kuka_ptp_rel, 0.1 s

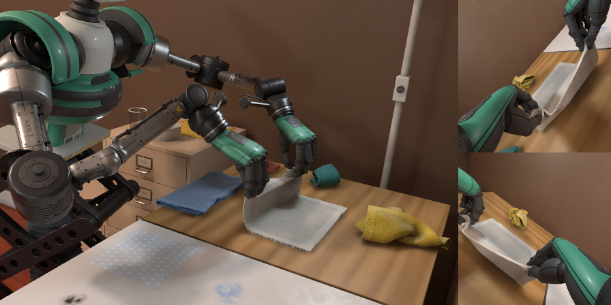R joints 53 42 -48 125 21 -88 67, 534 -116 276, 17 10 -98, 98 -14 16, 0, tips 14 41 126, 24 52 126, 3 52 126, -12 47 122, -28 49 109. L joints 76 46 -69 101 61 -51 16, 598 79 254, 11 -9 -99, -77 62 -14, 0, tips 18 -43 122, 21 -59 126, 4 -56 125, -13 -52 122, -27 -54 109. Torso joints 166. Base. Camera 694 -1023 670, -22 92 -33, 97 25 7

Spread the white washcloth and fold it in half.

R: PTP_REL {A1 1.94, A2 -1.14, A3 0.85, A4 -3.14, A5 3.02, A6 -0.77, A7 -2.38}
L: PTP_REL {A1 1.49, A2 -2.21, A3 -0.08, A4 -2.82, A5 0.94, A6 -2.35, A7 -0.51}
